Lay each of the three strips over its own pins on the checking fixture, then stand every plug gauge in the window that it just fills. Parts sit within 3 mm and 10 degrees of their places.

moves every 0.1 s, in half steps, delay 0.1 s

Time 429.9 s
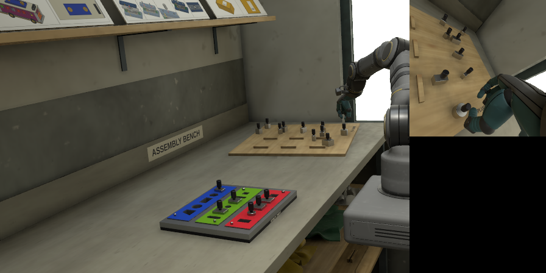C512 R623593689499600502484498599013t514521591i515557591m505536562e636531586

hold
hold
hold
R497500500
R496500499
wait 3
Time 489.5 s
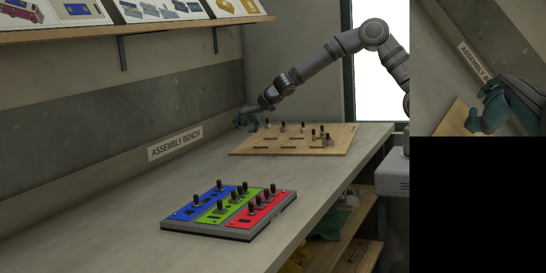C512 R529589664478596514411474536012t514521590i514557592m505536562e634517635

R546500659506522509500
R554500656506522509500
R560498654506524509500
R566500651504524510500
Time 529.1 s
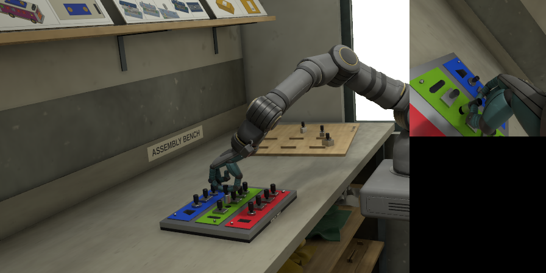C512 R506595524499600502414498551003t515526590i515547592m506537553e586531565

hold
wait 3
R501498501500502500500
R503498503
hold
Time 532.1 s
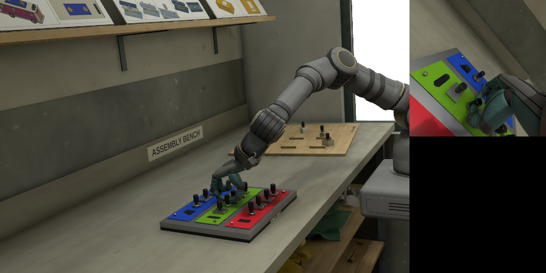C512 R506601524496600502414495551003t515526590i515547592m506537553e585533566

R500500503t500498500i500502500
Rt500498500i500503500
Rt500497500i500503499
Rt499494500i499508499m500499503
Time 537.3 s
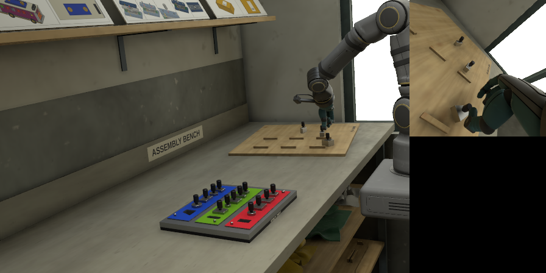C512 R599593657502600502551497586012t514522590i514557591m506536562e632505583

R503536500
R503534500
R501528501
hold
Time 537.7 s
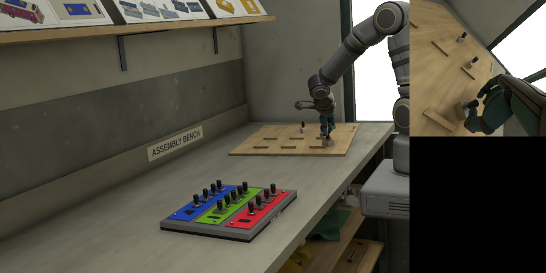C512 R599599657501600503551497586012t514522590i514557591m506536562e631505585

hold
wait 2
Rt500502500i500498500
Rt500505500i500495500
hold
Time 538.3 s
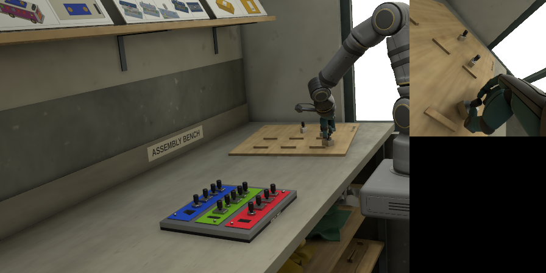C512 R600601657501600503551497586012t514522590i514557591m506536562e630506587

Ri500495500
Ri500495500
Rt501500500
Rt500496500i500495500
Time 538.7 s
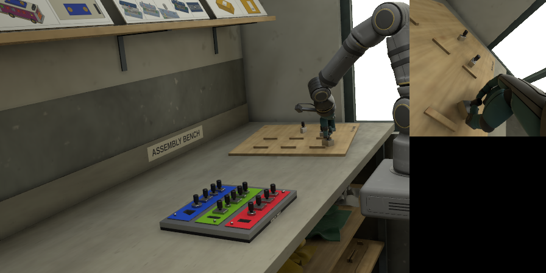C512 R600600657501600503551497586005t514526591i515551591m506536562e630506587

Rt500499500i500499500
Rt500502499i500498499m500500499
Rt501506498i501497498m500500497
R500498500t501506497i501495497
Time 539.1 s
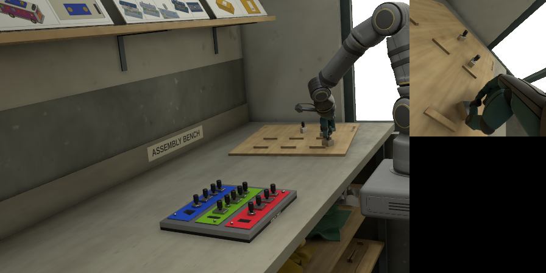C512 R600600657501600503551497586004t515525590i515549592m506536562e630506587

R500480500m500500497
R499454499t500506498i501494497m500500497
R490422493500496500500
R475404483500490500500m500500497
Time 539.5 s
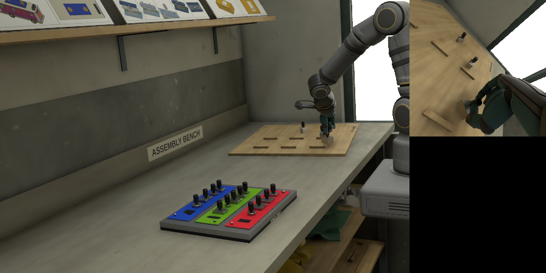C512 R600598656501600503551497586003t515527590i515548591m506536558e631505585

R434418469499478501500
R392448457499466501500
R356476456499460499500m500500498
R344492454499460499500
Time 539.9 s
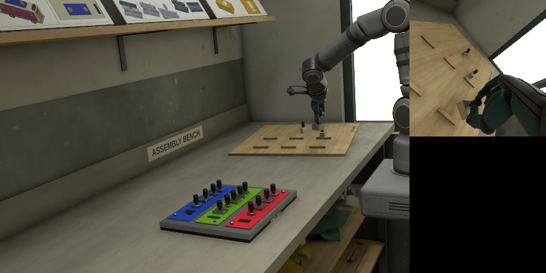C512 R588585651500600503540497592002t514527590i515548591m506536555e633504578

R342498447500460500500e460516548
R350500431499462501500m500501499
R366500408500460503500
R381498387500458503500
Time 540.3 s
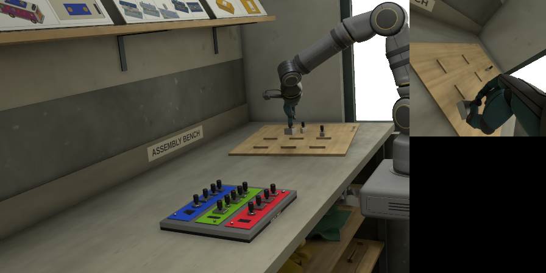C512 R563584642501600502519497598003t514527590i515548591m506537554e627506584

R397498371501454501500
R409498363500452500500
R417498355500450500500
R424500350499450501500
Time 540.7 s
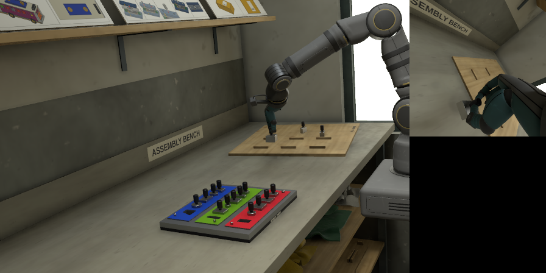C512 R546584621500600503493497600003t514527590i515548591m506537553e623507584

R433500348499446501500
R437500346499444501500
R441498345497438500500e480506491
R440498344499436499500e472508497
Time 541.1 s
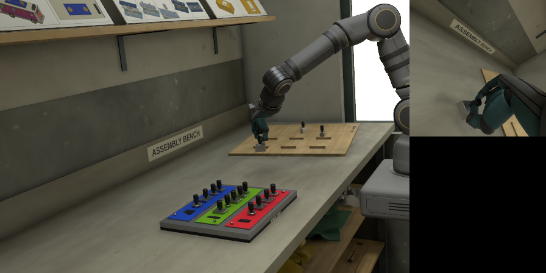C512 R535584596499600503464497593003t514527590i515548591m506537553e620507581

R434498349500434500500e459516504
R424498353499436501500
R411498360499438501500
R403498366499440501500
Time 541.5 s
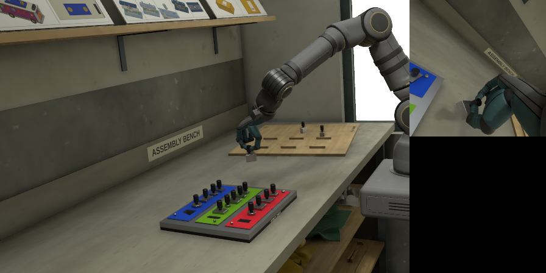C512 R523584571498600502433497574003t514527590i515548591m506537553e613510581

R396500370499442501500
R393500373499444501500
R390500375499444501500
R390498375499444501500e407592456
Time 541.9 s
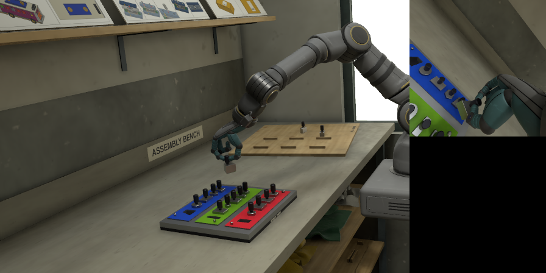C512 R507584549498600501412498548003t514527590i515548591m506537553e599518580

R389498377499444501500e410606439
R391502380499446501500
R408526400499454501500
R430550425500466503500
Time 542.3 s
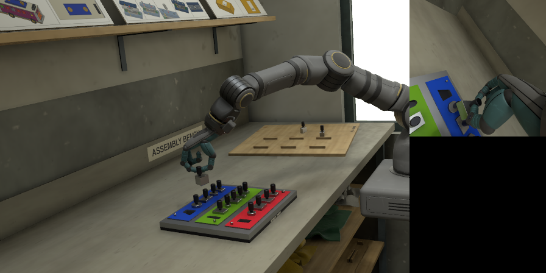C512 R491584531499600500403499523003t514527590i515548591m506537553e584535570

R460562458500480503500
R480558483500490503500
R492540497
R497524503
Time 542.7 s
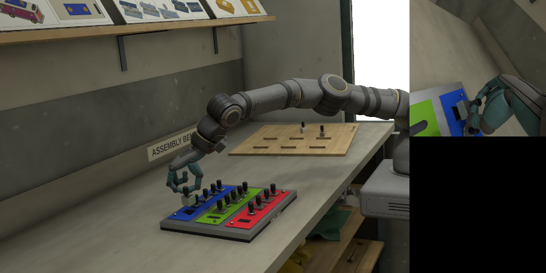C512 R482592521498600500400498507003t514527590i515548591m506537553e578549559

hold
hold
hold
hold
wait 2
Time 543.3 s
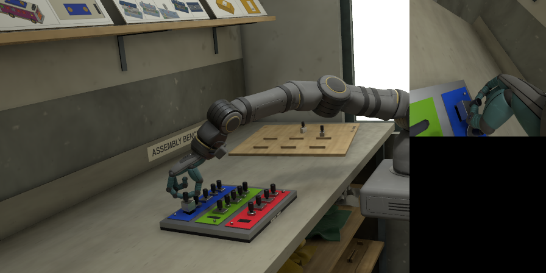C512 R482596521498600500400498507003t514527590i515548591m506537553e578550560

R503496503
hold
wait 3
R501500501501500501500
R503504500503500503500
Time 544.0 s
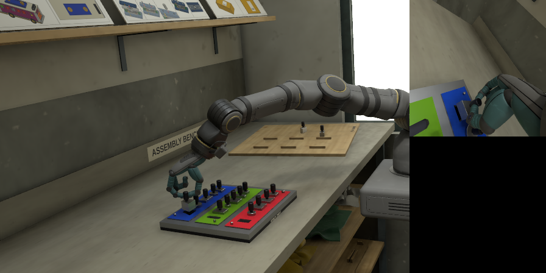C512 R482595521498600500400498507003t514527590i515548591m506537553e578549560

R503506500504498504500
R503506500
R501506501
R501506501
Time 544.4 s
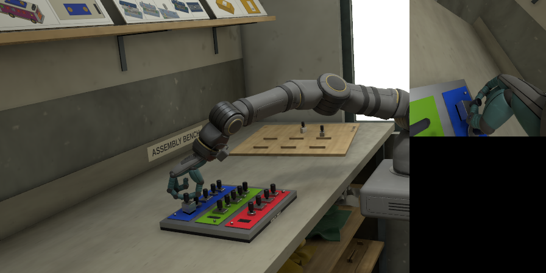C512 R482596521496600502400496506003t514527590i515548591m506537553e578549561

R500506503
R500508503
R501510501
R501510501
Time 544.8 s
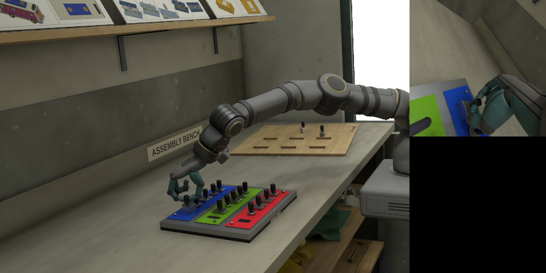C512 R482598521496600502400496506003t514527590i515548591m506537553e578549561

R501510501
R501512501
R501510501
hold
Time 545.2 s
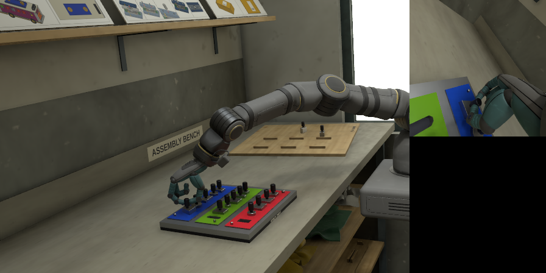C512 R482600521496600502400496506003t514527590i515548591m506537553e578549561

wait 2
R501498501t501505498i501496498m500500499
Rt500502499i500499499m500500499
Rt500499500i500501500m500500501
Rt500498500i500501500m500500501
Rt500498500i500502500
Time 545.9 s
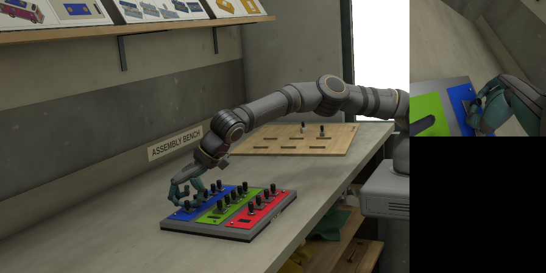C512 R482601521496600502400496506003t514527590i515548591m506537553e578549561

Rt500497500i500502500
Rt500495500i499507500m500500501
Rt500496500i499507500m500499504
Rt500499500m500500505
Rm500500505
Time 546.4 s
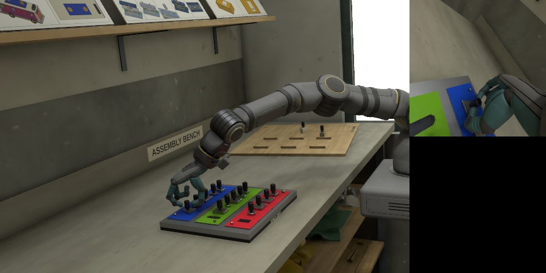C512 R482601521496600502400496506012t514521590i515555591m506537555e578549561

R501496501m500500505
R501478501
R504458507500502500500
R515446530500506500500
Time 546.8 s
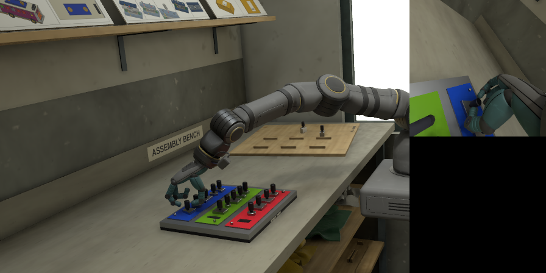C512 R482601521496600502400496506013t514522590i514557591m506537561e578549561

R533448560500512500500e520436561
R552462597500518500500
R569480623500524500500
R577492640499528499500
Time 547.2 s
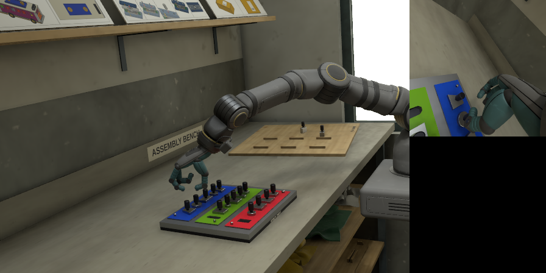C512 R485593526496600502401495510012t514522590i514557591m506537562e581540569

R583500645499530499500
R583502648500530497500e580424570
R583502648500530497500e581432558
R583502648500528497500e584440546
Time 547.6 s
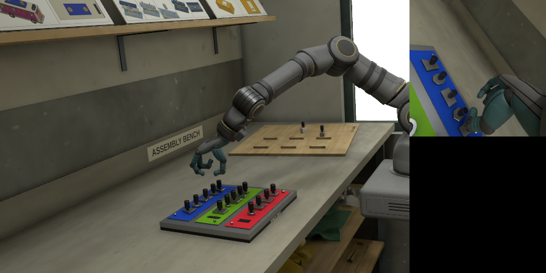C512 R497591548495600502403495524012t514522590i514557591m506537562e593525583

R581500647500528497500e584444532
R580500648500530497500e583452522
R579500650499530499500
R574502651499530499500
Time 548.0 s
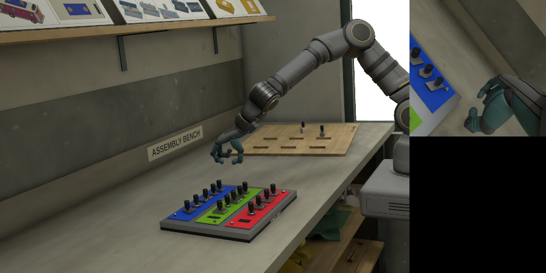C512 R510592571496600503408495539012t514522590i514557591m506537562e606515589

R570500652500530500500
R564500652500530500500
R560500654500530500500
R561500655499528499500e537494517
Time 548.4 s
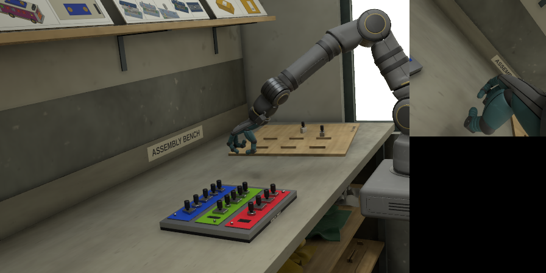C512 R523592599496600503417495556012t514522590i514557591m506537562e618510590

R563500654500528497500e532498522
R570500649500528497500e532498522
R576500647500528500500e529498519
R584500641500528500500e531498517
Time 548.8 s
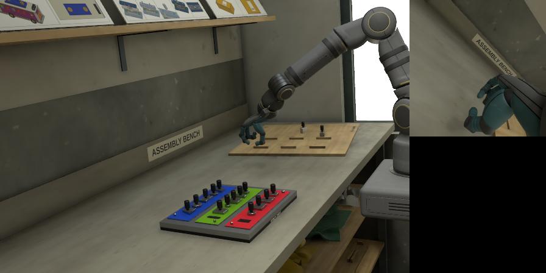C512 R533592624498600503427496568012t514522590i514557591m506537562e623509593

R590500638500528500500
R596500636500528500500
R599500633500528500500
R599502633500528500500
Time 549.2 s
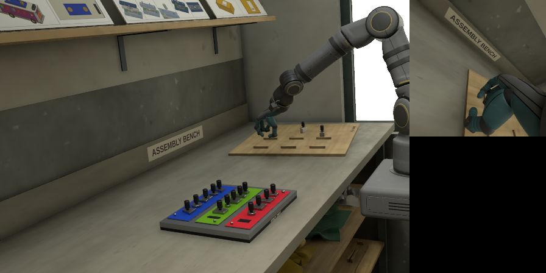C512 R545592644498600503437497578012t514522590i514557591m506537562e628509595

R596502633500528500500
R591500637500528500500e525522548
R586500640500530500500e525530557
R584500644500530500500
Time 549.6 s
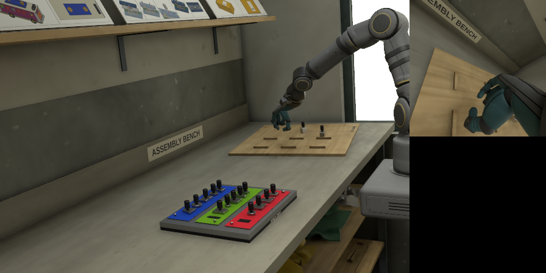C512 R563592668498600503452497588012t514522590i514557591m506537562e633511601

R581500644501530499500
R581500644501528499500
R579500641501528499500
R575502631500526500500
